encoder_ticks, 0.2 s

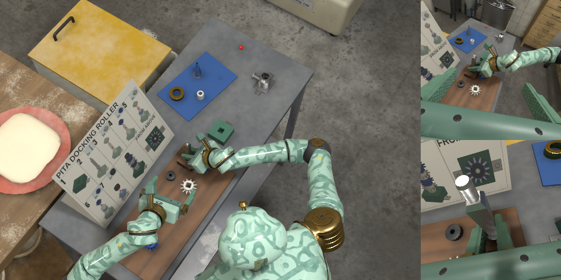R joints 70 38 -79 108 49 -67 -107, 574 -89 69, 68 32 -67, 42 -91 -1, 15. L joints 74 41 -39 142 97 -92 -113, 396 52 328, 50 -71 -50, -80 -60 5, 110. Torso joints 335. Base. Camera -189 287 1910, 37 -23 -90, -53 -85 0
2841,2482,1145,3279,2602,1287,831,15,2891,2512,1607,3665,3157,998,758,110,335,0,0,2048

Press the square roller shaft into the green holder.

2841,2482,1145,3278,2602,1287,831,0,2891,2512,1606,3665,3157,998,758,110,335,0,0,2048
